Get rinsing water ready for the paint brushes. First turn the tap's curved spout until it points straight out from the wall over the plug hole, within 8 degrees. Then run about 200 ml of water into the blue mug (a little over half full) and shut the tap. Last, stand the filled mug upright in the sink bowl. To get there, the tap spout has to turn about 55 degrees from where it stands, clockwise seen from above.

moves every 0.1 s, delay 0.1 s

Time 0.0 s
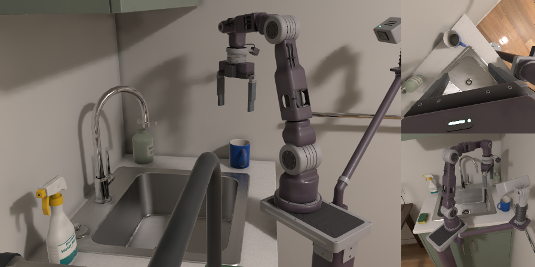C519 R528583569499600500576501435110e552515511

hold
R494500500500496501500
R484500501500488502500
R471501501500478503500
R462501501501468505500
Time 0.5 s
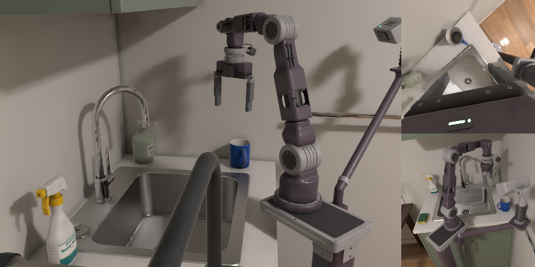C519 R524583569497600500582502443110e551516511

R457501501502461506500
R455500502503456507489
R456500502504454508500
R458500502505453508490
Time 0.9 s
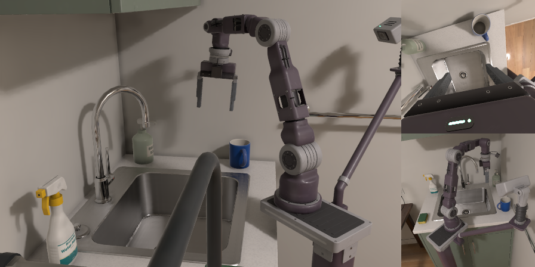C519 R508583570491600499599509490099e547518516

R460501501506454508500
R461501501507455508489
R461500501508454509500
R462500501509454509489
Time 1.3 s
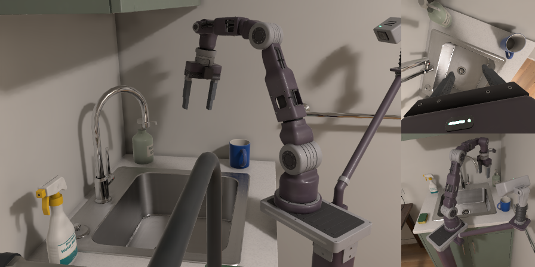C519 R493584570482598499586517548078e543520520

R462500501510454509500
R461500501511455509500
R460500500512455509500
R459500499514456509500
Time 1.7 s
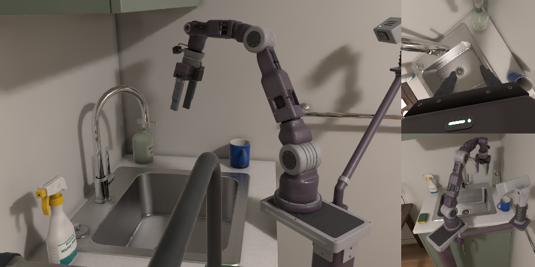C519 R481584571473596498548516586067e540523526

R456500496515456509500
R455499493516457509497
R455499489514462508497
R456499486513468507497
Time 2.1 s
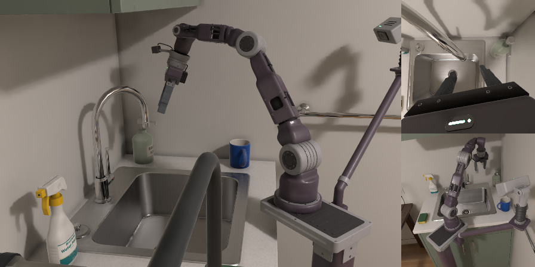C519 R463584569464593497486497599067e535528530

R462500487509479505497
R469500488505489503460
R481500493501497501460
R491500496500500500477
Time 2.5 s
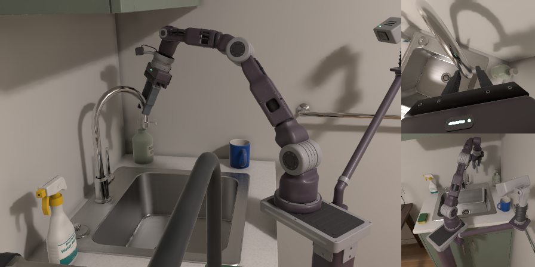C519 R449584564460592497462486591033e527532531

hold
R499500499
hold
hold
R500500500500500501505
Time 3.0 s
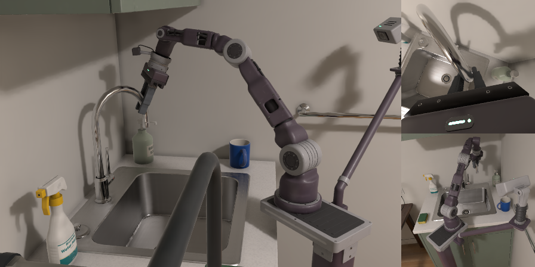C519 R448584564460592497462487592024e525533531

hold
hold
R500500499500501500500
R504500495500505500500
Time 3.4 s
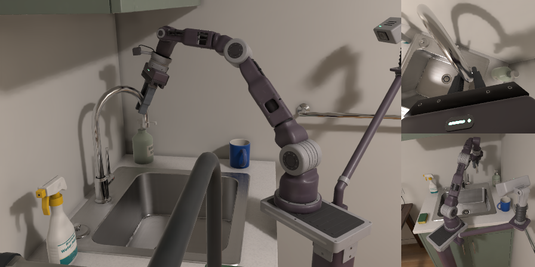C519 R448584564459591496462487592024e525533531

R510499489500510500500
R516500482501515500500
R519500476501519500500
R519500473500521500500
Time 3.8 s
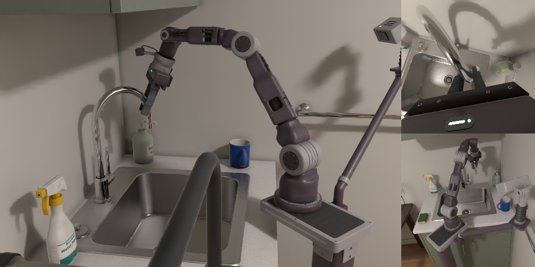C519 R451584561459591501473487595024e530527526

R518500471500522499500
R516500470500521499500
R514500469500521499500
R511499468500521500500
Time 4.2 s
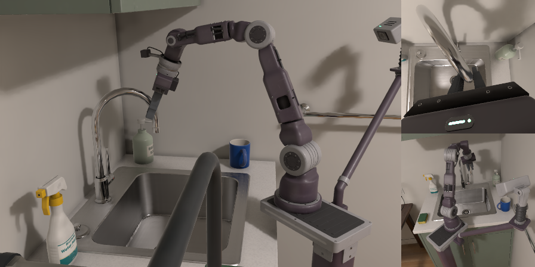C519 R458584549462591514503486599024e538519512

R509500468500521500500
R507500468500521500500
R505500468500521500500
R503500469500519500500
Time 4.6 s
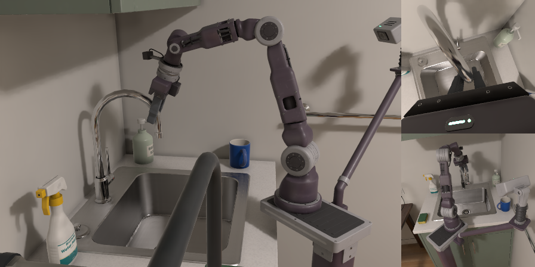C519 R461584537467591524531486594024e542516502

R501500473500517500500
R500500477499514500500
R499500483499511500500
R499500490499506499500
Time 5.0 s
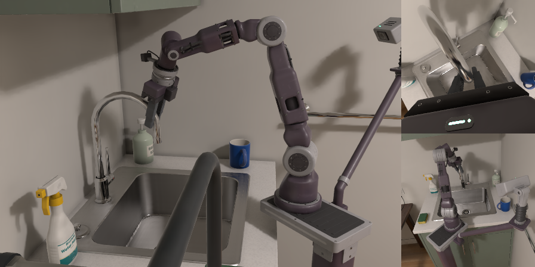C519 R461584528472591531550486585024e542515497

hold
hold
hold
R500499500500500500531
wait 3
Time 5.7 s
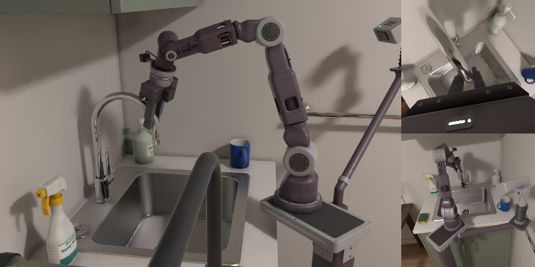C519 R461584526474591531554486583024e540516496

hold
hold
R501501499
R508501495
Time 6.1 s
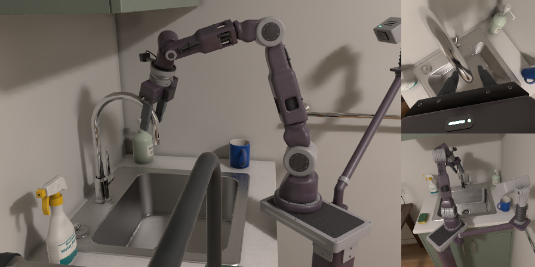C519 R461583526474591531554486583055e540516496

R517501490
R527503486500502500500
R533508485499504500500
R535517492499507499500
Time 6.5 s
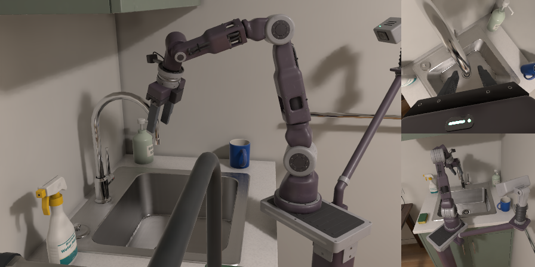C519 R466584523474591532554486583055e546514494

R532527502499509499500
R528537515498511498500
R525544524498512498505
R524546530498514498500
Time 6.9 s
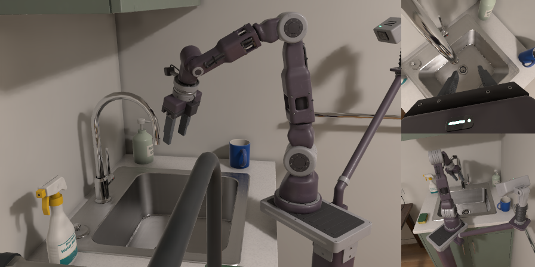C519 R480595524479592533564487576055e553513492

R524545534499514499518
R525541537499515499500
R526536540499515500531
R529530543499516501500
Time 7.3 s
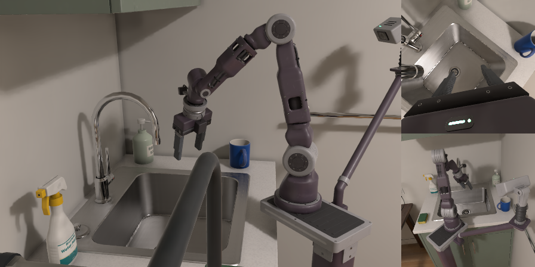C519 R489611537487593535577488563083e548514496

R532524545499516501513
R534516546499516501500
R536510547499516502510
R537503547500515503500
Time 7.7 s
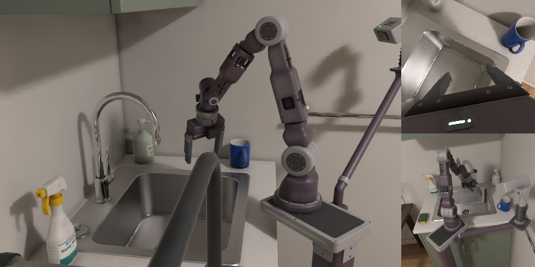C519 R501620553492594535588490546109e544515502

R539498548500515503500
R540494548500514503500
R540492547499513502500
R540490547499512503500
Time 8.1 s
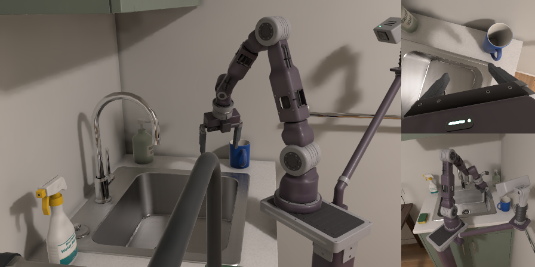C519 R514620568495594534595494531110e545516507

R538490546500512503500
R537491544500510503500
R533495540500508502500
R525501533500505501500
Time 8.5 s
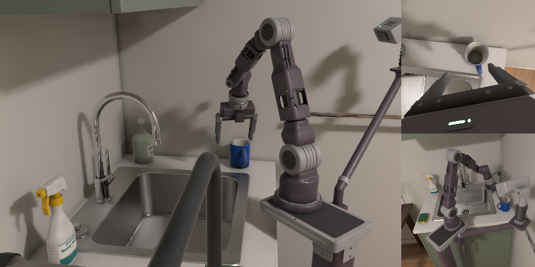C519 R530617586496594533599499515110e549517515

R516506524
R507505514
R503502506501500500500
hold
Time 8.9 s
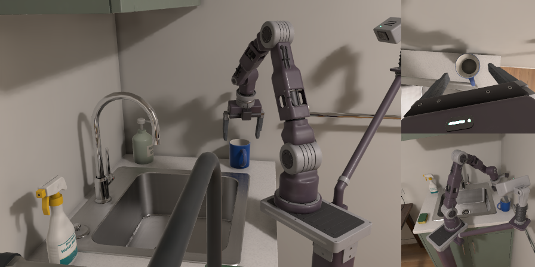C519 R536619594496594533599500512110e551519523

R500500500
hold
R499505502
R499513504500498500500
R498524507500497500500
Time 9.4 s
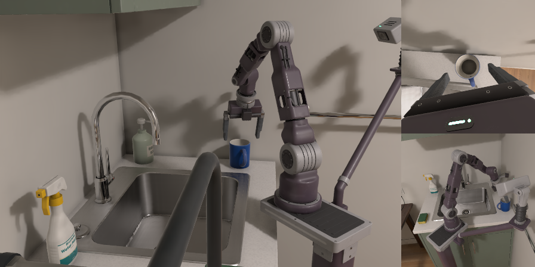C519 R536619595496594534599500512110e551519523

R498533509500495500500
R498536510500495500500
R498535510500496500500
R498530509
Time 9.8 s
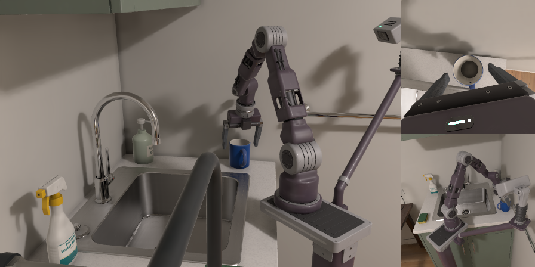C519 R535630598494594533598500518110e548524531

R498523507
R499515505
hold
hold
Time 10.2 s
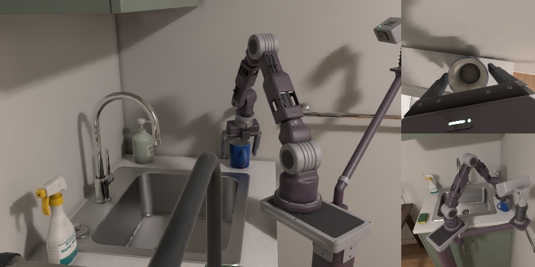C519 R534639601494594533598500519110e544529538

hold
R500500500500499500460
R500500500500499500460
R500500500500500500460
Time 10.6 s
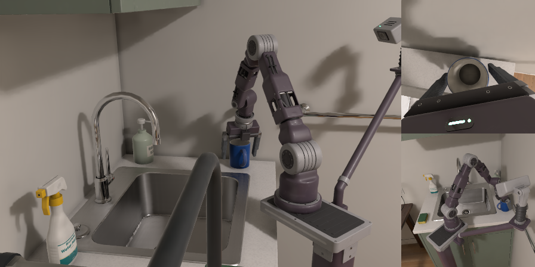C519 R534640601493594533598500520110e544530538

hold
hold
hold
hold
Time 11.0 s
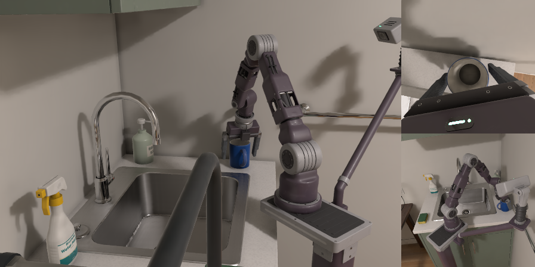C519 R534640601494594533598500519110e544530538

hold
R500500500500500500468
hold
hold
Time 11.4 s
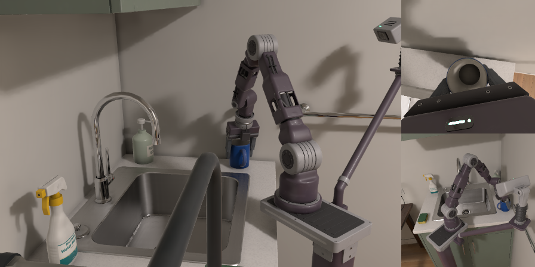C519 R534640601494594533598500519078e544530538

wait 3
R498491497500499500500
R494481492500498500500
R485474481500496500500
R476475470500493500500e504481470
R468482460500490500500
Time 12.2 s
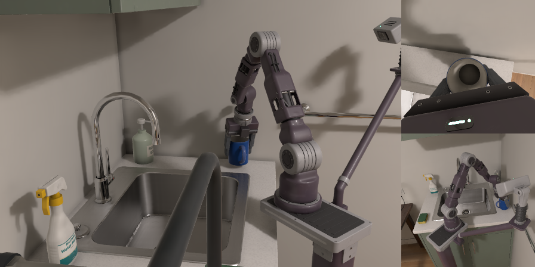C519 R533636599493594533598500521078e545526533

R463489454500488500500
R459496451500486500500
R459501451499485500500
R459506451499484501500
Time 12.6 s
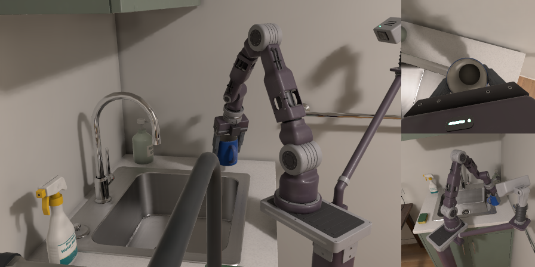C519 R521630584489594533594499533078e542521521

R459510452499484501500
R459515452499483500500
R460519454499483500500
R460524455500482500500
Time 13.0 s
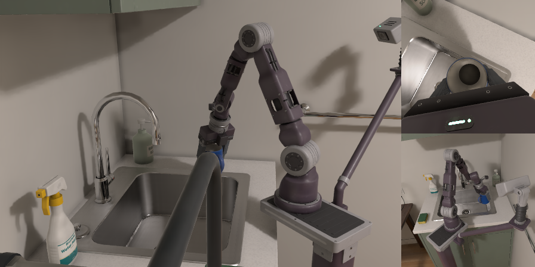C519 R504633565482594529585500553078e534520512

R461527457500483501500
R462531459500483500500
R463534461499483500500
R464536463499483500500
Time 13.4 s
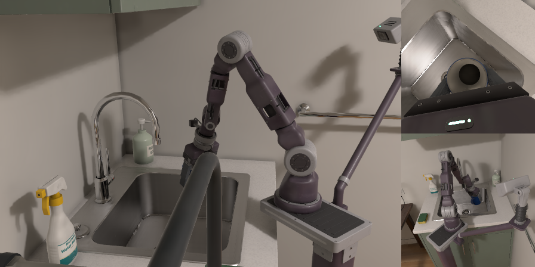C519 R489643549476594525571500571078e519526503

R466538464499484500500
R466540466500485500500
R468541468500487500500
R472541472500488500500
